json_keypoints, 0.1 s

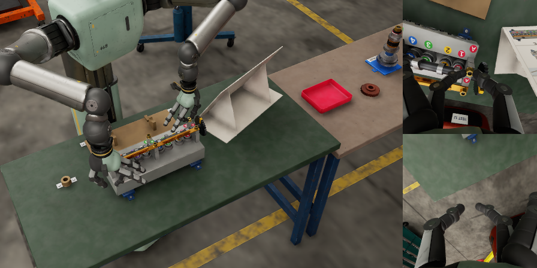R 576 -375 320, 1 1 -100, 58 81 1, 20, tips 0 -19 145, 23 103 129, 0 18 147, -23 103 129. L 417 113 163, 0 0 -100, 6 100 0, 10, tips 0 14 145, 23 -103 128, 0 -14 146, -23 -104 128. Base. Camera 1395 -801 1438, -49 49 -72, 71 70 0
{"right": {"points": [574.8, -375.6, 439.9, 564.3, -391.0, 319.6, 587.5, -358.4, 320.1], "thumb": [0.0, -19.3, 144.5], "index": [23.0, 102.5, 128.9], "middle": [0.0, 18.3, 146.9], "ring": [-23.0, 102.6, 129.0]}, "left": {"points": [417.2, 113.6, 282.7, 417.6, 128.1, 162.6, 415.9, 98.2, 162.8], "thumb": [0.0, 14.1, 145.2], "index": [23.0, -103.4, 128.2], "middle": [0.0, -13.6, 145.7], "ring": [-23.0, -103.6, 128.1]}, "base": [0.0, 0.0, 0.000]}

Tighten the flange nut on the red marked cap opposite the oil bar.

{"right": {"points": [574.9, -375.6, 439.9, 564.3, -391.1, 319.7, 587.8, -358.3, 320.2], "thumb": [0.0, -19.0, 144.0], "index": [23.0, 103.3, 129.0], "middle": [0.0, 18.6, 147.0], "ring": [-23.0, 102.6, 129.1]}, "left": {"points": [416.7, 114.1, 282.5, 421.4, 121.6, 162.4, 411.5, 104.2, 162.6], "thumb": [0.0, 9.1, 143.6], "index": [23.0, -103.5, 128.1], "middle": [0.0, -8.2, 143.8], "ring": [-23.0, -103.7, 128.0]}}
